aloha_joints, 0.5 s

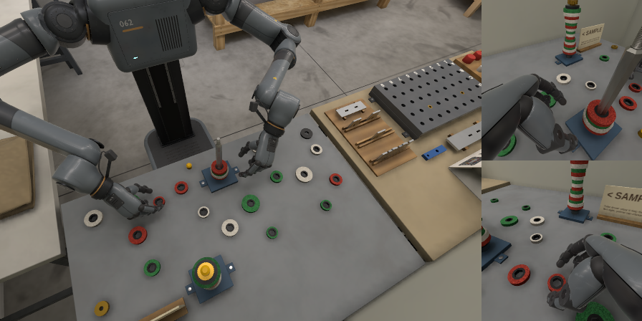R joints 42 85 -64 120 80 -25 51, 536 -190 838, -16 55 -82, 99 14 -10, 28, tips 17 16 124, 26 77 125, 6 44 75, -13 40 67. L joints 33 58 -35 113 77 -56 40, 565 107 886, -26 -51 -82, -94 32 10, 34, tips 17 -11 123, 27 -81 125, 6 -44 75, -13 -40 67. Torso joints 589. Camera 873 -102 1555, -42 27 -87, 45 89 6
[0.575, 1.016, -0.612, 1.966, 1.344, -0.969, 0.698, 0.36, 0.017, -0.011, 0.123, 0.027, -0.081, 0.125, 0.006, -0.044, 0.075, -0.013, -0.040, 0.067, 0.738, 1.484, -1.114, 2.100, 1.390, -0.439, 0.896, 0.29, 0.017, 0.016, 0.124, 0.026, 0.077, 0.125, 0.006, 0.044, 0.075, -0.013, 0.040, 0.067, 0.589]

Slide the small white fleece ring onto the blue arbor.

[0.318, 1.230, -0.444, 1.979, 1.357, -0.816, 0.765, 0.35, 0.017, -0.012, 0.123, 0.027, -0.081, 0.125, 0.006, -0.045, 0.075, -0.013, -0.040, 0.066, 0.737, 1.483, -1.115, 2.099, 1.388, -0.438, 0.897, 0.28, 0.017, 0.016, 0.124, 0.026, 0.077, 0.125, 0.006, 0.044, 0.075, -0.013, 0.040, 0.067, 0.590]
